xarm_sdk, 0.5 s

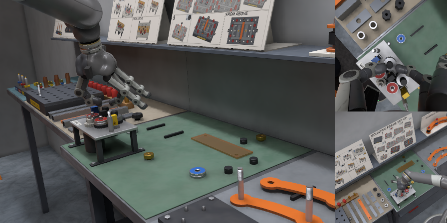R 596 57 126, 26 13 -96, 46 -89 0, 20, tips 0 -23 158, 30 122 159, 0 20 160, -30 121 160. Base. Camera -132 -750 388, 76 60 -27, 60 -80 -9
arm.set_servo_cartesian([596.0, 56.8, 125.5, -180.0, -17.0, 27.3])
arm.set_gripper_position(112)
arm.move_thumb(0.0, -22.9, 157.9)
arm.move_index(30.3, 122.2, 159.3)
arm.move_middle(0.0, 20.5, 160.5)
arm.move_ring(-30.3, 121.2, 160.1)
base.move(0.0, 0.0, 0.0)

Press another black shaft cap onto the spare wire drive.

arm.set_servo_cartesian([591.7, -25.5, 139.0, -179.8, -16.7, 28.7])
arm.set_gripper_position(116)
arm.move_index(30.3, 124.8, 156.7)
arm.move_middle(0.0, 19.9, 160.5)
arm.move_ring(-30.3, 124.1, 157.4)
base.move(0.0, 0.1, 0.0)
